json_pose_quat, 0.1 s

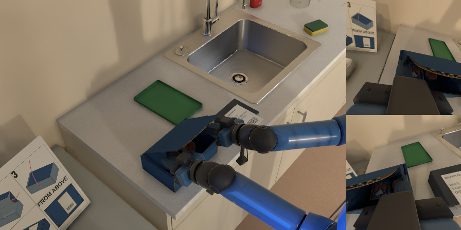R 542 -58 119, 87 -23 -43, -28 -96 -4, 2. L 588 126 120, 88 -21 -43, -21 -98 4, 2. Base. Camera 189 737 1049, 37 -60 -71, -87 -49 -3
{"right": {"position": [0.542, -0.058, 0.119], "rotation": [0.057, 0.837, -0.131, 0.528], "gripper": 0.002}, "left": {"position": [0.588, 0.126, 0.120], "rotation": [0.073, 0.843, -0.080, 0.527], "gripper": 0.002}, "base": [0.000, 0.000, 0.000]}

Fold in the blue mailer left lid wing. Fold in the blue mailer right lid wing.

{"right": {"position": [0.537, -0.057, 0.104], "rotation": [0.063, 0.801, -0.125, 0.582], "gripper": 0.000}, "left": {"position": [0.583, 0.128, 0.104], "rotation": [0.085, 0.809, -0.074, 0.577], "gripper": 0.000}}
